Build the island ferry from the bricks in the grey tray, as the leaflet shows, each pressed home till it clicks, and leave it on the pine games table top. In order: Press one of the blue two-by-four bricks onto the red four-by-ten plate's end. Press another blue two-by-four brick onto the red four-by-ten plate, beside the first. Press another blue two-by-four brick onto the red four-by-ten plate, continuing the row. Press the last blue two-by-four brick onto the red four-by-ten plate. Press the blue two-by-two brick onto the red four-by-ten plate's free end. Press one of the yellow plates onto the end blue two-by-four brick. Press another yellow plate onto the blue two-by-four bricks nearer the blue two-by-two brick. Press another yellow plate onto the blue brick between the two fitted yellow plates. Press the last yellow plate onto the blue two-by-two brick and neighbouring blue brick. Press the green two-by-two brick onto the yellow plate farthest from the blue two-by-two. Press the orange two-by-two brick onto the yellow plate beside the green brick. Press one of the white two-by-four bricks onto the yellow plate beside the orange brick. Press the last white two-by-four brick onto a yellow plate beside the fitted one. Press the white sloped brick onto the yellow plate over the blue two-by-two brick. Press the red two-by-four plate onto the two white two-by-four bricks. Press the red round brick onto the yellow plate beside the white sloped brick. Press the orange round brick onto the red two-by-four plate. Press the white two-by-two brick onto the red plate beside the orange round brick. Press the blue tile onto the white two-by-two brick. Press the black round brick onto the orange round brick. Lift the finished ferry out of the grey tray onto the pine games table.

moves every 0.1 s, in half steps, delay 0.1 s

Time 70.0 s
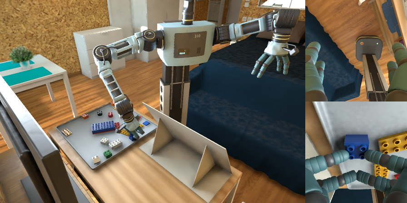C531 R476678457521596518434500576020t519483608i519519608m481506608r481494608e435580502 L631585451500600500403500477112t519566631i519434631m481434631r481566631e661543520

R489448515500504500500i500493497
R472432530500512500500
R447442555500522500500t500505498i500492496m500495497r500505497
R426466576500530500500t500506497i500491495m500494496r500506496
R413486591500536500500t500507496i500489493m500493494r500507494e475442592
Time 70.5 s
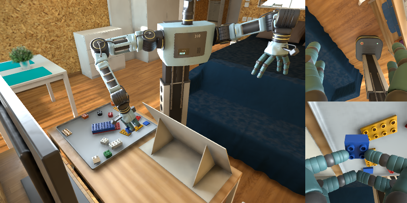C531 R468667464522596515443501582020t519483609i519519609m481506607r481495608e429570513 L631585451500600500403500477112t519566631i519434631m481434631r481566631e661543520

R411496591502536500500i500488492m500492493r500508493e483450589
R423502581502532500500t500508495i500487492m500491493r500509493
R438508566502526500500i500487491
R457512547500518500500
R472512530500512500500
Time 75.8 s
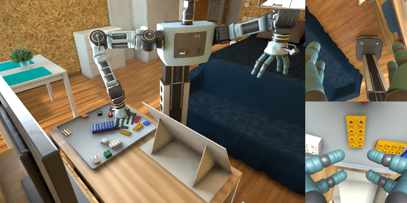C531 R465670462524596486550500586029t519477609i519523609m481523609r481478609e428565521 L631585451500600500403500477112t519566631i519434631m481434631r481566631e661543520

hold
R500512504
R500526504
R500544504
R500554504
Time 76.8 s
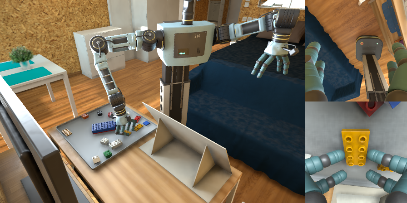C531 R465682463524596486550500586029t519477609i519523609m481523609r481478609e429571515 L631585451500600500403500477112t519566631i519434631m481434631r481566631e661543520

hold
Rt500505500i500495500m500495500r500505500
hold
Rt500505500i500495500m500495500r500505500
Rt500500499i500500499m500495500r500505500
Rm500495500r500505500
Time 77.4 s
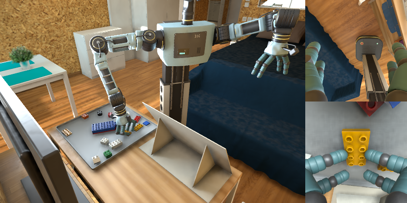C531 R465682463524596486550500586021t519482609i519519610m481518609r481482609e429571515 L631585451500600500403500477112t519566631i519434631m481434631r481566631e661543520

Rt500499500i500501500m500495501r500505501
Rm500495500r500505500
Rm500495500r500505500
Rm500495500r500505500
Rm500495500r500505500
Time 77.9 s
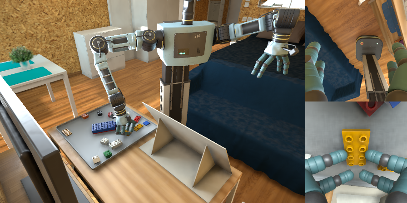C531 R465682463524596486550500586023t519481609i519520609m481511609r481490609e429571515 L631585451500600500403500477112t519566631i519434631m481434631r481566631e661543520

Rm500495500r500505500
Ri500499500m500500499r500500499
Rt500503498i500495497m500497497r500503497
hold
R500492502t500503499
R500480502t500503499i500496498m500497498r500503498
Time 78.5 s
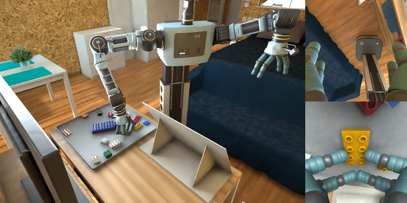C531 R465681463524596486550500586020t519482608i519518608m481507608r481494608e429571515 L631585451500600500403500477112t519566631i519434631m481434631r481566631e661543520

R496456502500504500500i500495498m500496498r500504498
R486428503502508500500t500504498r500504497e489468545
R458420506502520500500i500493497m500495497r500505497e491458559
R418438511500538500500t500505497i500492496m500495496r500506496e494458564
R383464515500554500500i500491495m500494496e497464556
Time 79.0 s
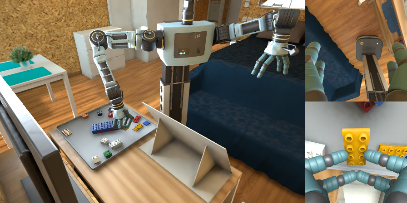C531 R456668463521596483563500578020t519482608i519518609m481506608r481495608e427563524 L631585452500600500403500477112t519566631i519434631m481434631r481566631e661543520

R361486516500564500500t500506496m500493495r500507495e499476550
R357494516500566500500i500490494e500484538
R359498516500566500500t500507496i500489493m500492494r500508494
R373500515498560502500
R393506514498550502500i500488492m500491494
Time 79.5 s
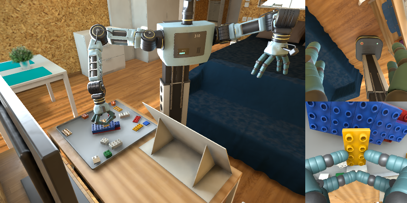C531 R426667466511596475591500541020t519482608i519518609m481506608r481495608e427560533 L631585451500600500403500477112t519566631i519434631m481434631r481566631e661543520

R421510513500536502500t500508495i500487491m500491493r500509493
R446512509500524502500
R470508506500514502500i500486490m500490492r500510492
R486504505t500506497i500490493m500494495r500507495
Rt500504499i500493496m500496498r500504498
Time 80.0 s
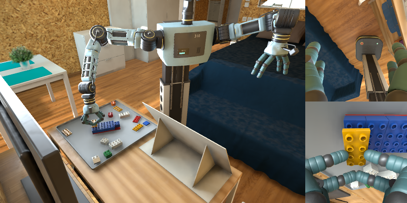C531 R416669467507596474596500527020t519482608i519518609m481505608r481495608e427561532 L631585451500600500403500477112t519566631i519434631m481434631r481566631e661543520

hold
Rt500504498
hold
R502504502
R502512500
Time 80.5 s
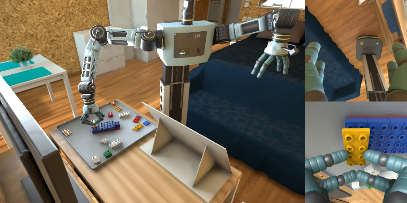C531 R416670467507596474596500527020t519482609i519518609m481506608r481494608e427561532 L631585451500600500403500477112t519566631i519434631m481434631r481566631e661543520

R502518500
R502518500
R500514502
R500508504
hold
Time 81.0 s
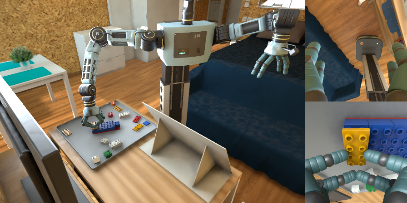C531 R416673467507596474596500527020t519482609i519518609m481506608r481494608e427562530 L631585451500600500403500477112t519566631i519434631m481434631r481566631e661543520

hold
R502498502
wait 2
R502500502500502500500
R502502502
R502504502
R500508502
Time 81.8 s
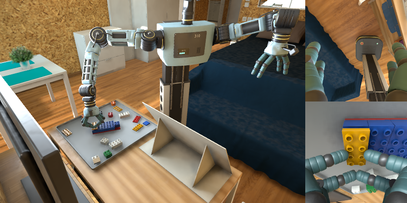C531 R417674467507596474597500526020t519482609i519518609m481506608r481494608e427563529 L631585451500600500403500477112t519566631i519434631m481434631r481566631e661543520

R500516502
R500522500t500505497i500492495m500494495r500506495
R502528500i500490495m500493495r500507495
R500530500t500507497m500492494r500508494
Ri500489495m500491493r500509493
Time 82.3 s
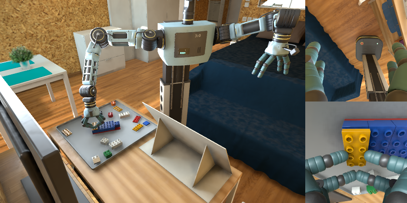C531 R417675467506596474597501526020t519482607i519518607m481506608r481495608e427564527 L632585452500600500403500477112t519566631i519434631m481434631r481566631e661543520

R500528500t500508497i500487495m500490492r500510492
Rt500509496i500487494
hold
hold
R502516502
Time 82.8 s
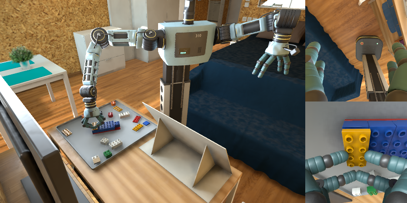C531 R416675467505597475597502525020t519482607i519519606m481505608r481495608e427564527 L632585452500600500403500477112t519566631i519434631m481434631r481566631e661543520

R500506502
R500494504
R500486504
R502486504
Rt500507497i500487493m500492493r500508493
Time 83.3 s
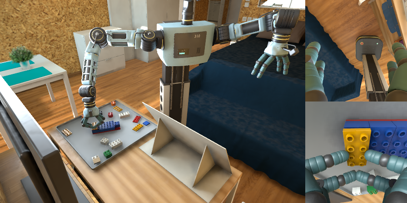C531 R416674467506596474597500526020t519483608i519519609m481505608r481495608e427562529 L630585451500600500403500477112t519566631i519434631m481434631r481566631e661543520

Rt500504498i500491495m500495496r500505496
Rt500503499i500492496m500496497r500504497
hold
hold
hold
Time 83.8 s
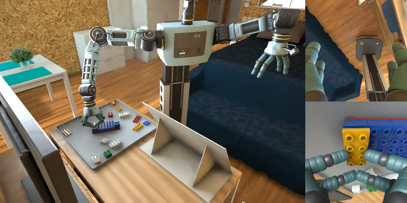C531 R416673467507596474597500526020t519482609i519518609m481506608r481495608e427562530 L631585451500600500403500477112t519566631i519434631m481434631r481566631e661543520

hold
R500498502
R500500502
R500502502
R500506502
R500510502
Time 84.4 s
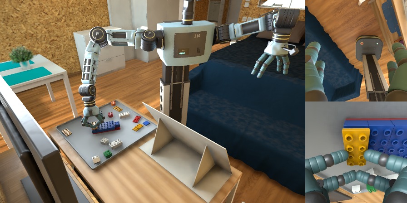C531 R416674467507596474597500526020t519482609i519518609m481506608r481495608e427562529 L631585451500600500403500477112t519566631i519434631m481434631r481566631e661543520

R502514500
R502518500
R502524500t500505497i500492495m500495496r500505496
R502530498t500506497i500491495m500493495r500507495
Rt500507497i500490496m500492494r500508494
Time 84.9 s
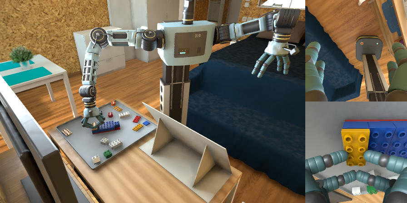C531 R416676467506596474597501526020t519482608i519518607m481506608r481495608e427564527 L631585452500600500403500477112t519566631i519434631m481434631r481566631e661543520

Rt500508497i500489495m500491493r500509493
R502522500500500498500t500508496i500487494m500490492r500510492
Rt500509496
hold
R502518500t500507497i500490496m500492494r500508494
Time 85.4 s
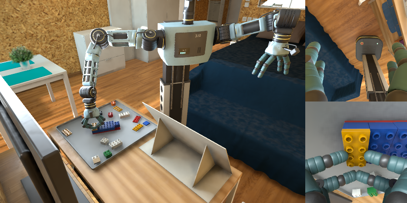C531 R416676467505597475597501525020t519482607i519518607m481505608r481495608e427564526 L632585452500600500403500477112t519566631i519434631m481434631r481566631e661543520

R502510502t500502499i500496499m500497498r500503498
R500500502t500499500i500501500m500501500r500499500
R500496502t500497500i500503500m500503500r500497500
R502494502t500495501i500505502m500505500r500495500
R502490504t500493503i500507504m500515500r500484500
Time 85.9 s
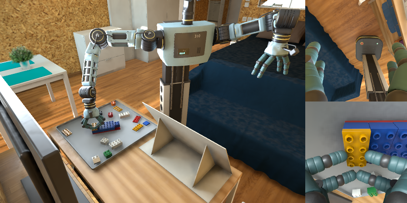C531 R416676467506597475597500526025t519479607i519521607m481509608r481492608e427563527 L630585451500600500403500477112t519566631i519434631m481434631r481566631e661543520

R504486504t500497501i500507504e499500516
R502478504t500500501i500502501e499498518
R504468506i500498499m500505500r500495500e501486522
R511454523498494500500e504468538
R523446549500486500500e507458558
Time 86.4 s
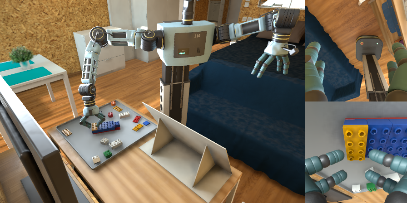C531 R417671468507596474597500526031t519477609i519524609m481522609r481477609e427561532 L631585451500600500403500477112t519566631i519434631m481434631r481566631e661544520

R541456580500476500500i500499500e512454573
R552474609500468498500
R561492627500462498500
R564498631500462498500
R566500630500462498500
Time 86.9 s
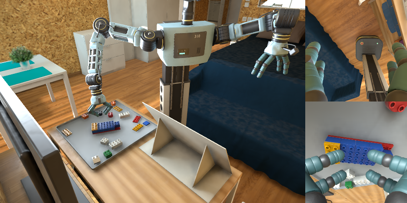C531 R427665490512596476588501547030t519477609i519523609m481523609r481477609e431551548 L631585452500600500403500477112t519566631i519434631m481434631r481566631e661543520

R566500630500462498500
R566500630500462498500e536472568
R561504625500462498500e531470548
R552514607502468498500e519478525
R541524586502474498500e506492506
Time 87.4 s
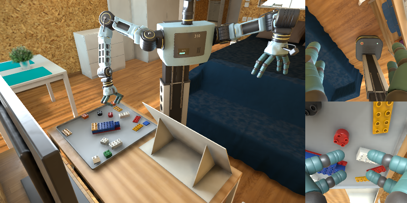C531 R440666516518596479572501569030t519477609i519523609m481523609r481477609e438544561 L631585452500600500403500477112t519566631i519434631m481434631r481566631e661543520

R527528557502484498500e496504492
R516524535502490498500e491508488
R507516520e491506490
R503506510500498500500e496502494
hold
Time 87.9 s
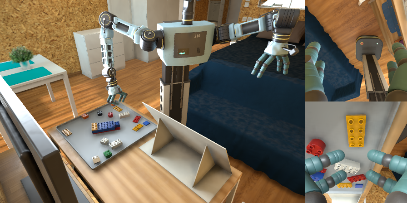C531 R444670524521596482567500574030t519477609i519523609m481523609r481477609e437545560 L631585451500600500403500477112t519566631i519434631m481434631r481566631e661543520

hold
hold
R500512500
R500526500
R500544500
R498554502
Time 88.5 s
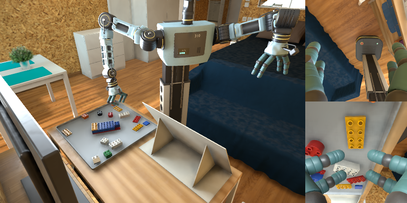C531 R444674524521596481567500575030t519477609i519523609m481523609r481477609e435549558 L631585451500600500403500477112t519566631i519434631m481434631r481566631e661543520

R500550502
R500538502
R500520502
hold
hold
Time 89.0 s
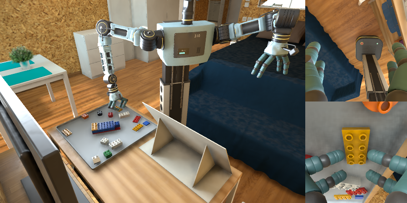C531 R444682524521596481567500575030t519477609i519523609m481523609r481477609e432555555 L631585451500600500403500477112t519566631i519434631m481434631r481566631e661543520

hold
Rt500505500i500495500m500495500r500505500
hold
Rt500505500i500495500m500495500r500505500
Rt500505500i500498500m500495500r500505500
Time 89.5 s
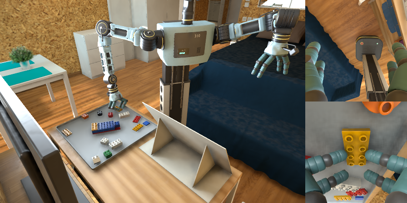C531 R444682524521596482567500575021t519481609i519519609m481518609r481481609e432555555 L631585451500600500403500477112t519566631i519434631m481434631r481566631e661543520

Rt500499500i500501500m500495500r500505500
Rt500499500m500495500r500505500
Rm500495500r500505500
Rm500495500r500505500
Rm500495500r500505500
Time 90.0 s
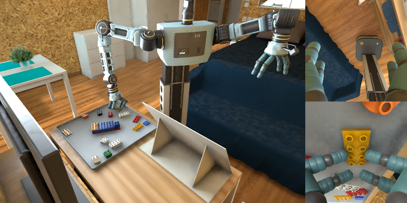C531 R444682524520596482567500575022t519482609i519520609m481511609r481489609e432555555 L631585451500600500403500477112t519566631i519434631m481434631r481566631e661543520

Rm500495500r500505500
Rm500495500r500505500
Rt500501500m500499500r500501500
Rt500504498i500495498m500497497r500503497
Rt500505498i500493497m500495496r500505496
R500492502t500504498
R500478502
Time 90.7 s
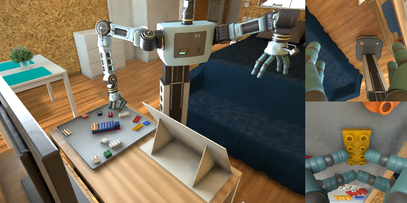C531 R444682524521596482567500575020t519483609i519519609m481506608r481494608e432555555 L631585451500600500403500477112t519566631i519434631m481434631r481566631e661543520

R500452494500502500500
R497422480500506500500i500493496
R489418449500516500500t500505497i500492495m500495496r500505496
R479440407500530500500t500506496i500490494m500494495r500506495
R470470372498540500500t500507496i500489494m500493495r500507495
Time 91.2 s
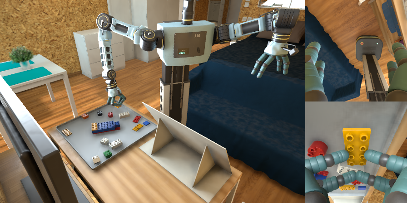C531 R442669519519596481571500571020t519483609i519519609m481506608r481494608e435543552 L631585452500600500403500477112t519566631i519434631m481434631r481566631e661543520

R469490352498546498500i500488493m500492494r500508494
R469498348498548498500t500508495i500487491m500491493r500509493
R469500350498548500500i500486491m500490493r500510493
R474502363498546500500t500509495e498514394
R479506383498540500500
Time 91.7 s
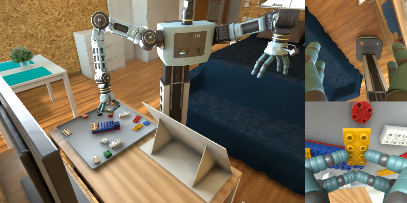C531 R435667487512596476590499543019t519483609i519519609m481505607r481495607e432543527 L630585451500600500403500477112t519566631i519434631m481434631r481566631e661543520

R483510409496530500500
R486512439496520500500
R492510464498512502500
hold
Rt500506496i500489493m500494495r500506495
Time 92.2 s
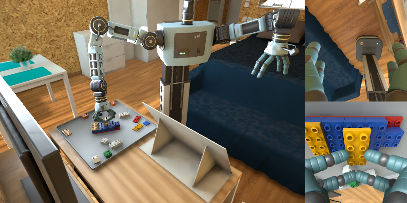C531 R432669471508596474596499526019t519483609i519519609m481505608r481495608e432547517 L630585451500600500403500477112t519566631i519434631m481434631r481566631e661543520

Rt500504498i500493496m500497498r500503498
R500498502498500500500
hold
Rm500496497r500504497
hold
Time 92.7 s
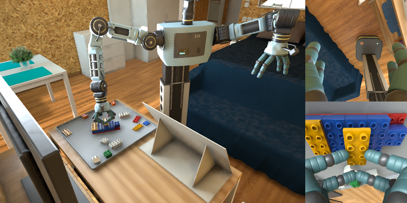C531 R432669470507596473597500526020t519483609i519519609m481506608r481494608e432547517 L631585451500600500403500477112t519566631i519434631m481434631r481566631e661543520

R500504504
R500510506502500500500
R500518508
R500520506
R500516504
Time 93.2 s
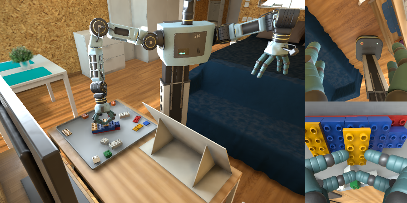C531 R432672471507596474597500526020t519483609i519519609m481506608r481494608e432549516 L631585451500600500403500477112t519566631i519434631m481434631r481566631e661543520

hold
hold
hold
R500498500
hold
R500500500
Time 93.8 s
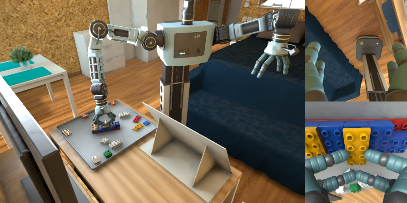C531 R431674471507596474597500526020t519483609i519519609m481506608r481494608e431550515 L631585451500600500403500477112t519566631i519434631m481434631r481566631e661543520

hold
R500502502
R500504502
R502512502
R502518502
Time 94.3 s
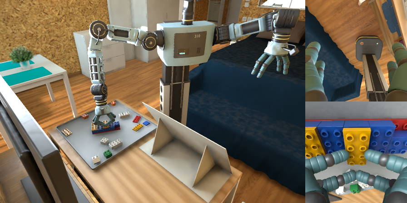C531 R431674471507596474597500526020t519483609i519519609m481506608r481494608e431551515 L631585452500600500403500477112t519566631i519434631m481434631r481566631e661543520

R502524502i500491494m500495496r500505496
R502528500t500506497i500490494m500494495r500506495
Rt500507496m500493494r500507494
R500522500t500508496i500488494m500492493r500508493
Rt500509496i500487494m500491493r500509493
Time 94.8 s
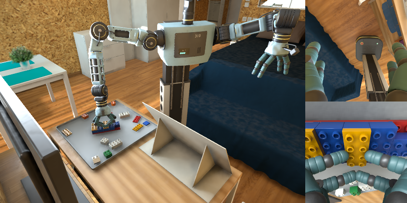C531 R431676470507596474597500526020t519483607i519519607m481505607r481495607e431552513 L631585452500600500403500477112t519566631i519434631m481434631r481566631e661543520

Ri500486494m500490493r500510493
hold
R502518502t500507498i500489496m500493495r500507495
R500508502t500502499i500496499m500498498r500502498
R500500504t500499500i500501500m500501500r500499500
R500494504t500497500i500503500m500503499r500497499
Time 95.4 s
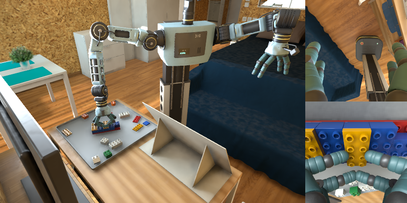C531 R431676471507597475597500526020t519483607i519519607m481506608r481494608e431552514 L631585452500600500403500477112t519566631i519434631m481434631r481566631e661543520

R500492504t500495500i500504501m500505499r500495499
R502490504t500494502i500506504m500515501r500485501
R504488504t500498501i500503502
R504484502i500500501m500511501
R502480502t500500501
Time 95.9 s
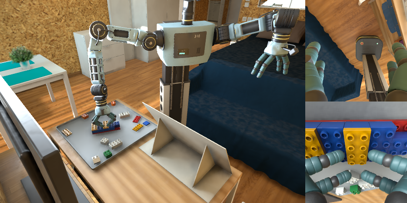C531 R431674471507596474597500526031t519477608i519524609m481519609r481481609e431550515 L631585452500600500403500477112t519566631i519434631m481434631r481566631e661543520

R500474502r500498500
R500472502m500501500
R500478502r500499500
hold
hold
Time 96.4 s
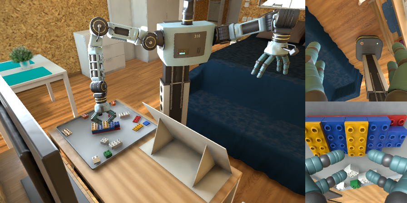C531 R431669471507596474597500526030t519477609i519523609m481523609r481477609e432547517 L631585451500600500403500477112t519566631i519434631m481434631r481566631e661543520

hold
hold
hold
R496486502500502500500t500490507i500510508m500511508r500489508
R486474501498506500500t500488508i500512509m500512509r500488509
R454474497496522500500
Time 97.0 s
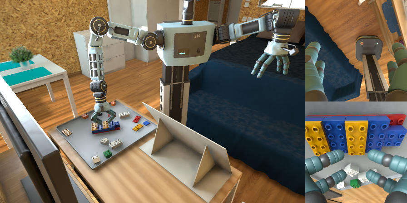C531 R431668471507596474597500525039t519472614i519527613m481527613r481472613e432545518 L631585451500600500403500477112t519566631i519434631m481434631r481566631e661543520

R417482491494538500500
R381490487492556500500
R359496484490566501500
R349498485488572501500m500501500r500499500
R345498485488574503500
